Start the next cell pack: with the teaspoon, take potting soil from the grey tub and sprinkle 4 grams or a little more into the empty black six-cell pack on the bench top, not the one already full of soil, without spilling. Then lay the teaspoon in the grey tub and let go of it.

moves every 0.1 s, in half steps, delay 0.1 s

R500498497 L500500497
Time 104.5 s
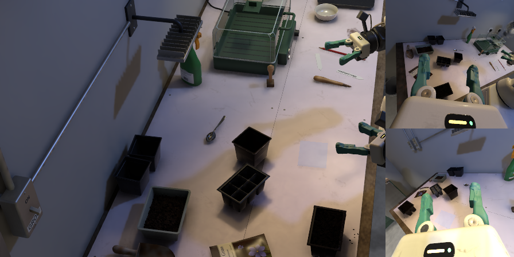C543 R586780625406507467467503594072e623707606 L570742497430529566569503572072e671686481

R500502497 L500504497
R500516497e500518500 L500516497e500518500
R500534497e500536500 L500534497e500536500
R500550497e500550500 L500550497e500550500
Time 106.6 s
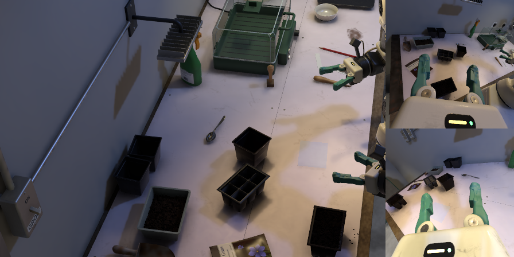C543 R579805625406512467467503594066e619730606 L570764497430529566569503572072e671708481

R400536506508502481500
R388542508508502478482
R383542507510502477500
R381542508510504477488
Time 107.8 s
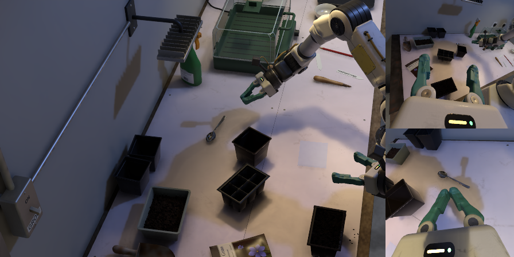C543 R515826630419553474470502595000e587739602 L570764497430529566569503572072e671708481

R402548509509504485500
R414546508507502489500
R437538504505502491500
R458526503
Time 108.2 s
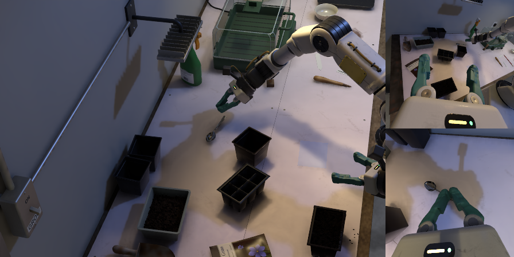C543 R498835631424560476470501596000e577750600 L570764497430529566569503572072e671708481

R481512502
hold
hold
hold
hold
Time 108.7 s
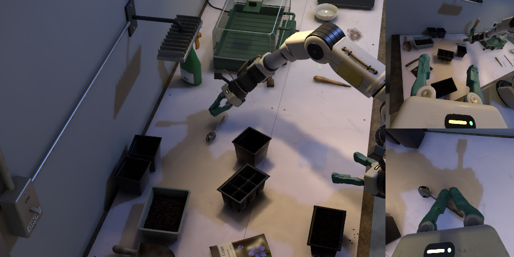C543 R496837631424561478472500596000e575753600 L570764497430529566569503572072e671708481

hold
R503496500
R504494499
hold
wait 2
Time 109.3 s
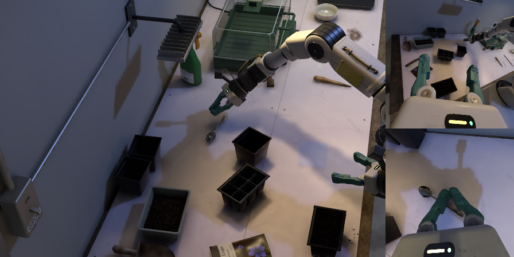C543 R496837631424561478472500596000e576752600 L570764497430529566569503572072e671708481

R499508498
R496518498
R494532499502500499500
R494536499
R502534496
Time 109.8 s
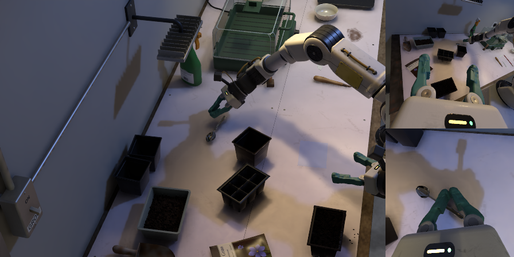C543 R495842631425562478471500596000e574757601 L570764497430529566569503572072e671708481

R511522494500498500500
R525510490500496500500
R539502484500492500500
R547498478500486500500
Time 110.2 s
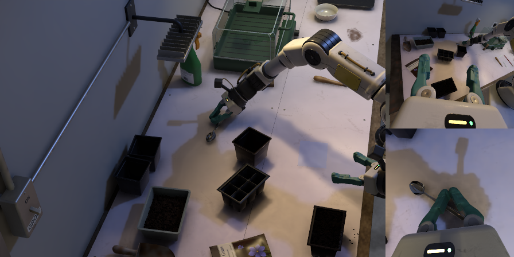C543 R497845630425562476470500595000e575757601 L570764497430529566569503572072e671708481

R548498474500482500500
R545498469500482500500e515482506
R539496469500482500500e515484506
R528494475
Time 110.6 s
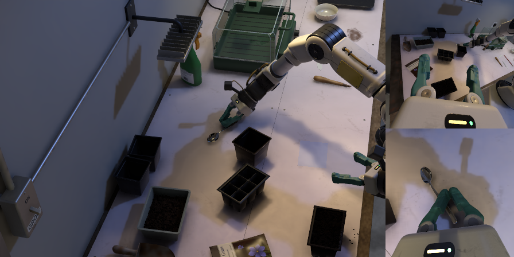C543 R506845625428562469460499592000e578753603 L570764497430529566569503572072e671708481

R516490482498492501510
R506478488498496501506
R497470487499496498521
R484468474
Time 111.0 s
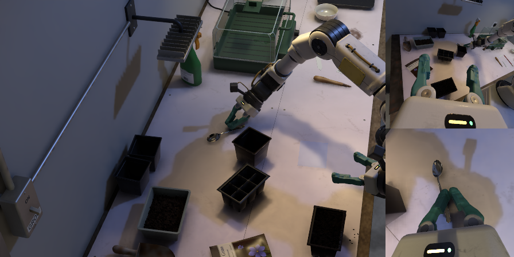C543 R509843622429562465456500590000e579750602 L570764497430529566569503572072e671708481

R474474462500500500522
R475484459
R481490469
hold
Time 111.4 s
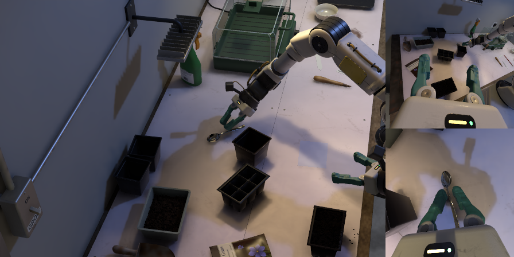C543 R504839616430562465456500590027e577747598 L570764497430529566569503572072e671708481

R498496494
hold
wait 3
R502500499500498500494
R500504500
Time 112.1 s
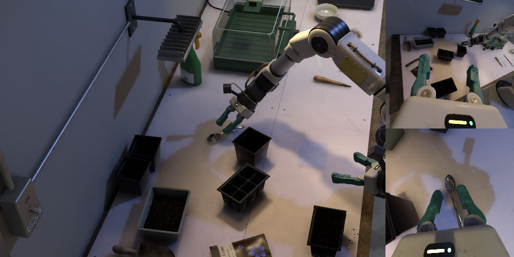C543 R503839615430562465456500590028e577747598 L570764497430529566569503572072e671708481

R501508502500496500500
R501510502
R501512502500496500500
R501512502
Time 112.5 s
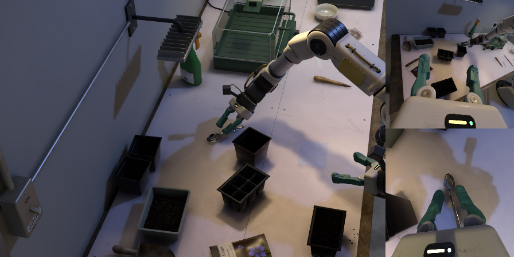C543 R503841615430562463454500589022e576749599 L570764497430529566569503572072e671708481

R503510500
R503510500
R503510500
R502510499
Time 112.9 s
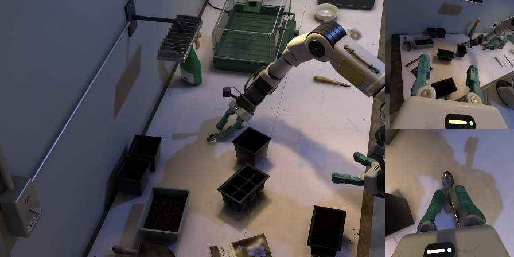C543 R503844615431562463453500588022e576751599 L570764497430529566569503572072e671708481

R502510499
R502512499
R503512500
R503510500
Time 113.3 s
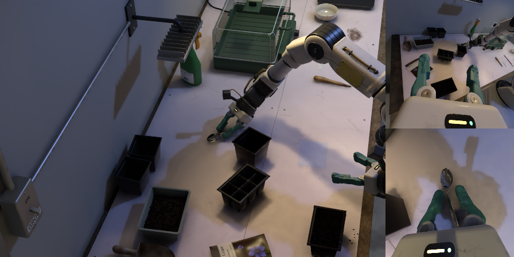C543 R503846615430561463453500588021e575753600 L570764497430529566569503572072e671708481

R502498499
hold
hold
hold
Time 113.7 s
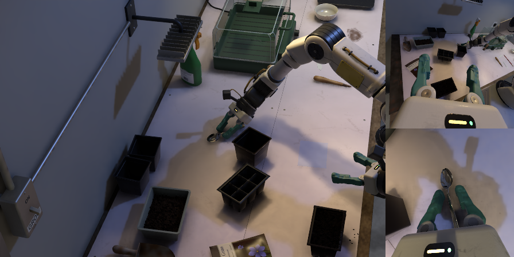C543 R503846615431562463453500588021e575753600 L570764497430529566569503572072e671708481

hold
hold
hold
R503496500
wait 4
R500498500500498500478
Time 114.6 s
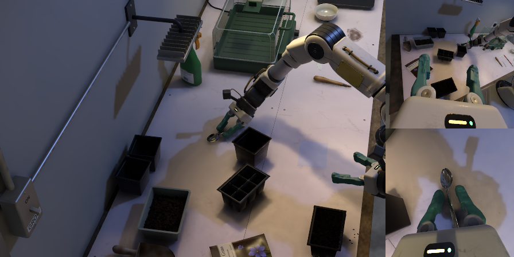C543 R503845616431562463453500588022e575752600 L570764497430529566569503572072e671708481

hold
hold
hold
hold
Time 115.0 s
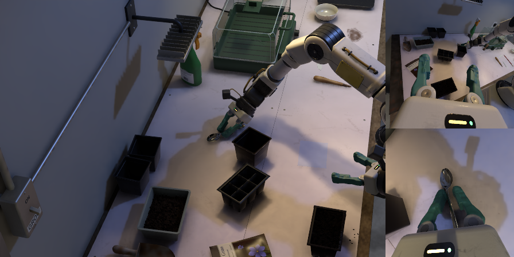C543 R503846616431562462452500588004e575753600 L570764497430529566569503572072e671708481

hold
R502496499
R502492499
R502488499
R502478499
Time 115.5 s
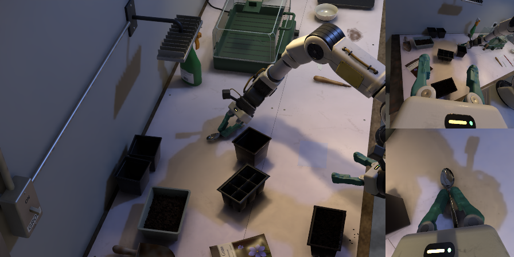C543 R503845616431562462452500588004e575752599 L570764497430529566569503572072e671708481

R503468497
R502460499
R502458499
R502464499
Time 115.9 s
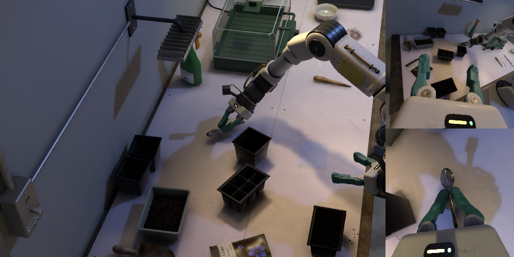C543 R503838616431562463452500588004e576748598 L570764497430529566569503572072e671708481

R502472499
R503484500
hold
R503496500
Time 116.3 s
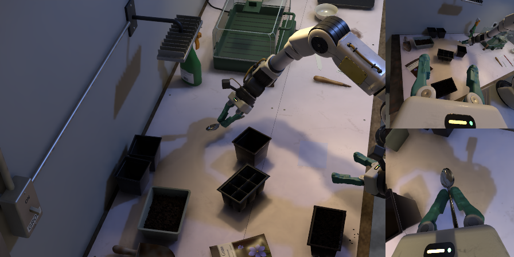C543 R503835616431562462452500588004e577745597 L570764497430529566569503572072e671708481

hold
hold
R496490485503500500500
R489480470506498498500
R478466443511492494500
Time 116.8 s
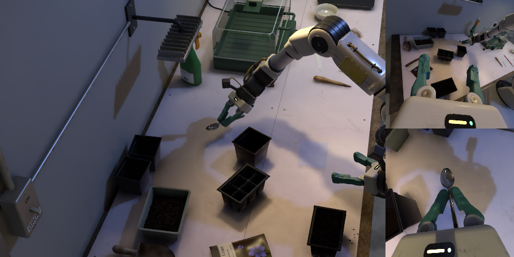C543 R502834614431563463452499588004e577743595 L570764497430529566569503572072e671708481

R470460421514488489500
R462464405519486485500
R457470396522486485500
R454478391522486485500
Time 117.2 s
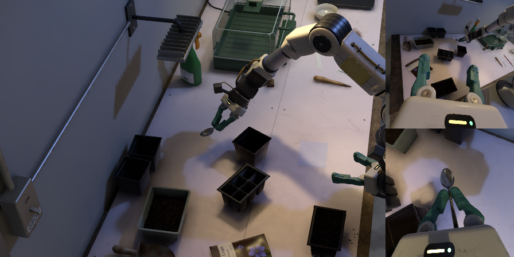C543 R497828600439571465446495584004e574736583 L570764497430529566569503572072e671708481

R455484390522486485500
R454486388522486485500
R454484388522486485500
R454484388522486485500
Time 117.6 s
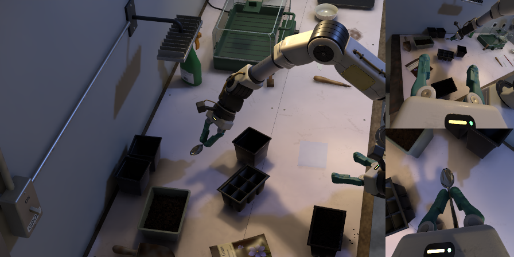C543 R488825579449581470437489577004e570734568 L570764497430529566569503572072e671708481

R453488387522486485500
R454492388522486485500
R454498388520486487500
R456508394520488487500
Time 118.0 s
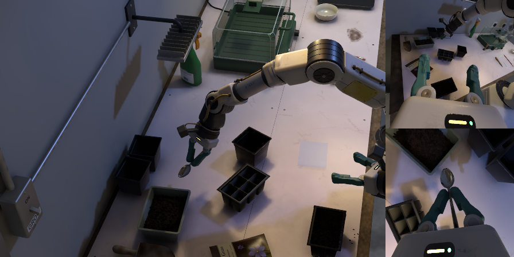C543 R479824558460589478429486569004e565739551 L570764497430529566569503572072e671708481

R458518403520488487500
R464530424520492487500
R472538443517494486500
R481542464512496490500
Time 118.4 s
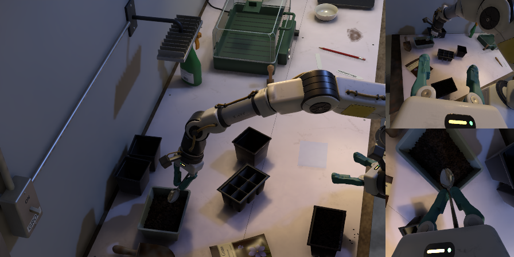C543 R470829540472595489422484561004e559753540 L570764497430529566569503572072e671708481

R484542477
R483534483497500505500
R483526483489502512500
R482518481483502517500
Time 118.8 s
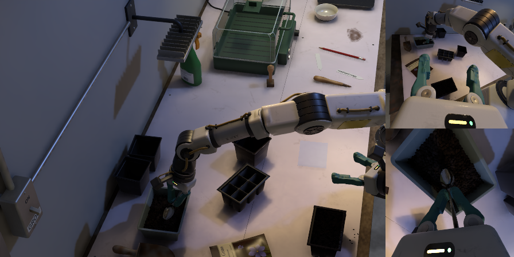C543 R467836535471595489422484561004e557762540 L570764497430529566569503572072e671708481

R482510481478500520500
R483500483475502523500
R488490489470502524500
R496482495465504523500
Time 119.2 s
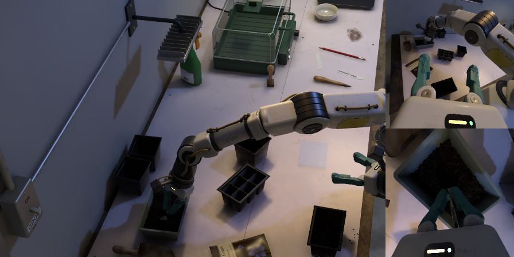C543 R464838532461589477424483563004e557760543 L570764497430529566569503572072e671708481

R501474502461504521500
R507470505462502523500
R508470507462500523500
R508472507465500523500
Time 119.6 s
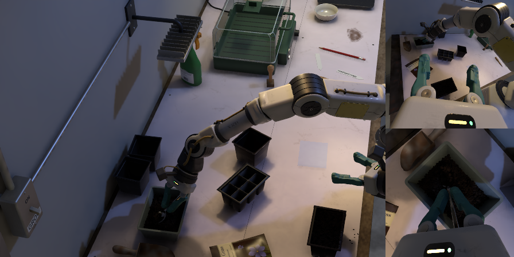C543 R464834532447573456428489568004e558753556 L570764497431529566569503572072e671708481

R507474505468500523500
R507478502474500518500
R505482503481500515500
hold
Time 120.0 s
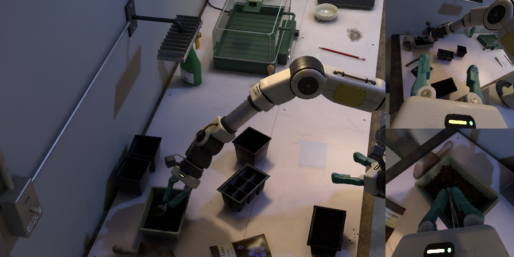C543 R464830533439557445429493570004e559753567 L570764497430529566569503572072e671708481

R503494500495500504500
hold
hold
hold
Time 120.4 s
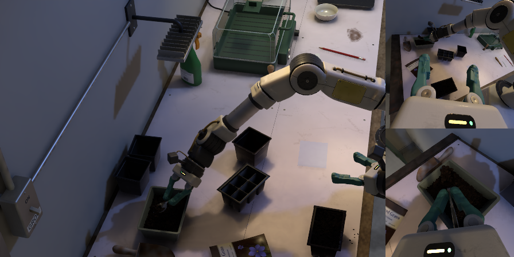C543 R464830533439555444429493570004e559753569 L570764497430529566569503572072e671708481

hold
hold
R510496502
R517494505497502500500
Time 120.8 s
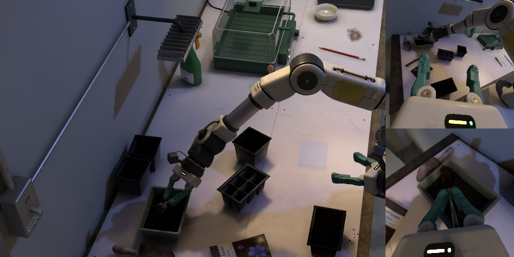C543 R464830533439555444429493570004e559753569 L570764497430529566569503572072e671708481

R529490510496502498500
R540488514493504498500
R557486521493504498500
R568486527492504496500
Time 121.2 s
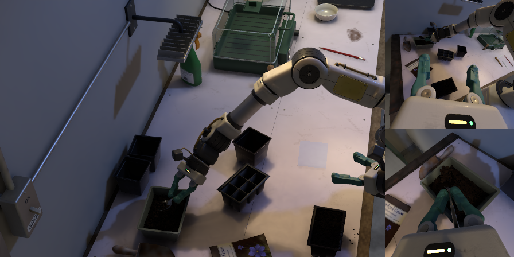C543 R470828535438554443431496572004e562748574 L570764497431529566569503572072e671708481

R579488531493502498500
R583490533493500498500
R588494537496500498500
R592496539
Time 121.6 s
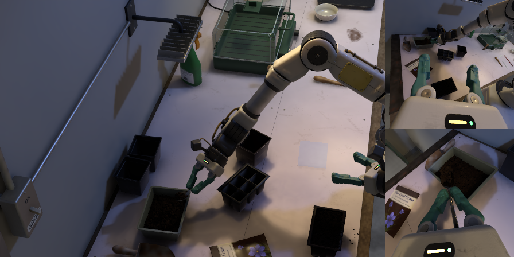C543 R484826541437552442432500574004e570740581 L570764497431529566569503572072e671708481

R594498540
R597498541
R597498541e545468521
R594498540e543470519
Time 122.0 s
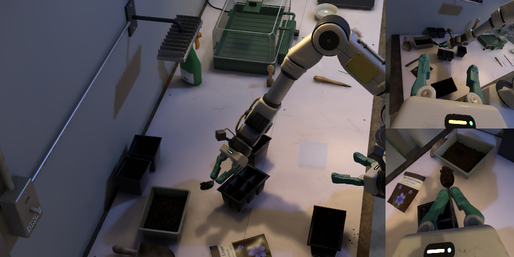C543 R504826551437553443433501574004e578732585 L570764497431529566569503572072e671708481

R588498540502500496500e543470512
R584496538504498489500e541466500
R577494533509498482500
R569492529511498476500
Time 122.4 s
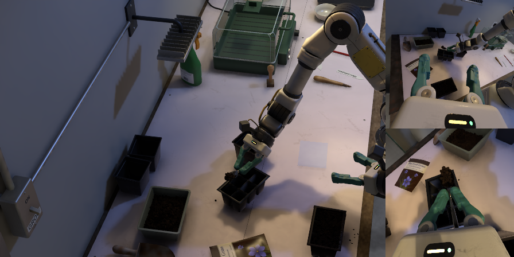C543 R519826558441558444433502574004e586726585 L570764497431529566569503572072e671708481

R556490522513498469500
R541490516514498463500
R527490509516498462500
R518490506514500460500
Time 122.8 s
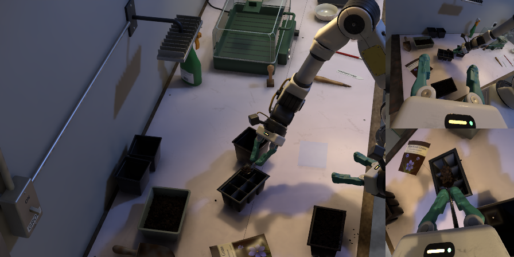C543 R527824562455573449433510574004e591719578 L570764497430529566569503572072e671708481

R508490504514500460500
R501490502513500459500
R499490498513500459500
R496490498513500459500
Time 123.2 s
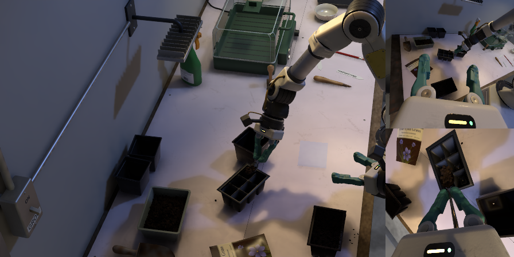C543 R528823562473585455436519575004e590718570 L570764497430529566569503572072e671708481

R496490498515500458500
R496492498515500458500
R493492498514500460500
R493490498514500460500e458524470
